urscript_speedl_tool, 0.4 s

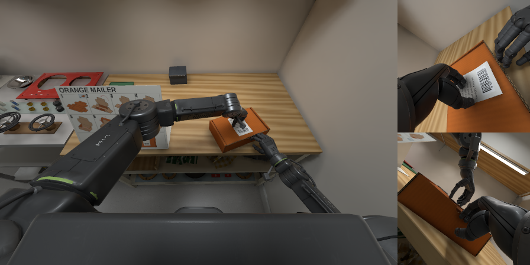R 258 543 310, -26 71 65, -27 -70 66, 21, tips 12 22 104, 18 56 105, 3 56 105, -11 56 102, -23 58 92. L 187 510 400, -3 100 5, -78 1 -62, 35, tips 12 -16 105, 16 -68 106, 3 -59 106, -10 -59 102, -23 -61 91. Base. Head 0 56. Camera 1457, 0 83 56, 100 0 0

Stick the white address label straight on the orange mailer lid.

speedl(in_tool([0.000, 0.000, 0.000, 0.00, 0.00, 0.00]), a=5) # right
rq_move(188) # right
set_thumb([0.000, 0.000, 0.000]) # right
set_index([0.000, 0.000, 0.000]) # right
set_middle([0.002, 0.000, -0.001]) # right
set_ring([0.000, 0.000, 0.000]) # right
set_little([0.000, 0.000, 0.000]) # right
speedl(in_tool([0.080, 0.024, -0.001, 0.00, 0.00, 0.00]), a=5) # left
rq_move(171) # left
set_thumb([0.002, -0.006, -0.003]) # left
set_index([0.002, 0.018, -0.003]) # left
set_middle([0.000, 0.000, 0.000]) # left
set_ring([0.000, 0.000, 0.000]) # left
set_little([0.000, 0.000, 0.000]) # left
set_base([0.000, 0.000, 0.000])
set_head([0.00, 0.00])
